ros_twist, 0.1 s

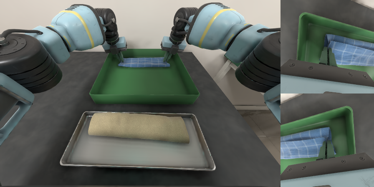R 763 -149 29, 23 15 -96, 3 -99 -14, 3. L 766 114 26, 23 -15 -96, -4 -99 14, 3. Base. Head 0 49. Camera 249 0 313, 66 0 -75, 0 -100 0

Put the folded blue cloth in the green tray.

right_twist: {linear: {x: 0.030, y: -0.004, z: 0.002}, angular: {x: 0.00, y: -0.09, z: 0.01}}
right_gripper: {position: 0.000}
left_twist: {linear: {x: 0.022, y: 0.002, z: 0.002}, angular: {x: -0.06, y: -0.14, z: -0.03}}
left_gripper: {position: 0.000}
cmd_vel: {linear: {x: 0.000, y: 0.000}, angular: {z: 0.00}}
head: {pan: 0.00, tilt: 0.00}
